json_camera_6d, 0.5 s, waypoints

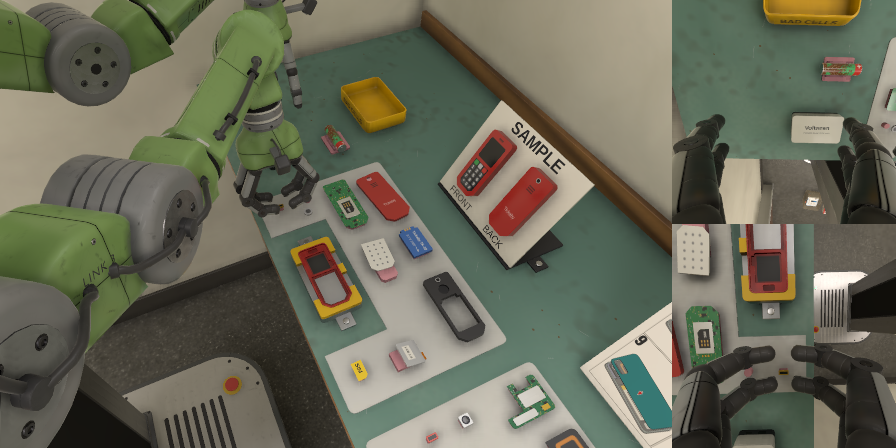R -88 -31 748, 9 76 65, -91 32 -24, 15, tips 18 -16 131, 18 15 130, -18 15 131, -18 -15 130. L -114 -262 845, 1 62 78, 41 71 -57, 126, tips 18 74 147, 18 -74 147, -18 -74 147, -18 74 147. Base. Camera 605, -1 -62 -79
{"right": {"position": [-0.088, -0.031, 0.748], "rotation": [0.394, 0.568, -0.723, -0.914, 0.323, -0.244], "gripper": 0.015, "thumb": [0.018, -0.016, 0.131], "index": [0.018, 0.015, 0.130], "middle": [-0.018, 0.015, 0.131], "ring": [-0.018, -0.015, 0.130]}, "left": {"position": [-0.114, -0.262, 0.845], "rotation": [0.914, -0.326, 0.243, 0.406, 0.714, -0.571], "gripper": 0.126, "thumb": [0.018, 0.074, 0.147], "index": [0.018, -0.074, 0.147], "middle": [-0.018, -0.074, 0.147], "ring": [-0.018, 0.074, 0.147]}, "base": [0.000, 0.000, 0.000]}

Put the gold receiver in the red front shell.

{"right": {"position": [-0.089, -0.014, 0.767], "rotation": [0.394, 0.571, -0.720, -0.914, 0.326, -0.241], "gripper": 0.015, "thumb": [0.018, -0.015, 0.130], "index": [0.018, 0.015, 0.130], "middle": [-0.018, 0.015, 0.131], "ring": [-0.018, -0.015, 0.130]}, "left": {"position": [-0.115, -0.262, 0.843], "rotation": [0.914, -0.326, 0.243, 0.406, 0.714, -0.571], "gripper": 0.126, "thumb": [0.018, 0.074, 0.147], "index": [0.018, -0.074, 0.147], "middle": [-0.018, -0.074, 0.147], "ring": [-0.018, 0.074, 0.147]}, "base": [0.000, 0.000, 0.000]}
